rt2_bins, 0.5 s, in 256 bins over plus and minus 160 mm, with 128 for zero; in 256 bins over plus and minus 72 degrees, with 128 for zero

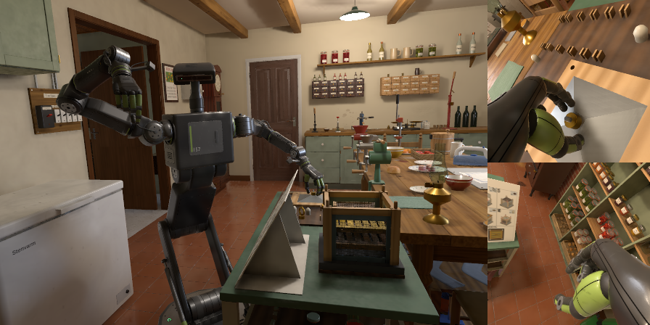R 373 -357 488, 0 0 -100, 100 0 0, 22, tips 15 21 124, 15 72 125, 6 43 74, -10 40 66, -21 39 60. L 192 541 62, 0 0 -100, -97 -24 0, 44, tips 15 -17 124, 24 -76 126, 7 -76 125, -10 -40 66, -22 -40 60. Base. Camera 1416 -597 514, -85 50 -17, 52 85 -4

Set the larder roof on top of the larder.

0 128 128 128 128 128 128 198 128 128 128 128 128 128 128 128 128 128 128 128 128 128 128 130 127 128 128 128 128 137 128 128 128 128 128 128 128 128 128 128 128 128 128 128 128 128 128 128
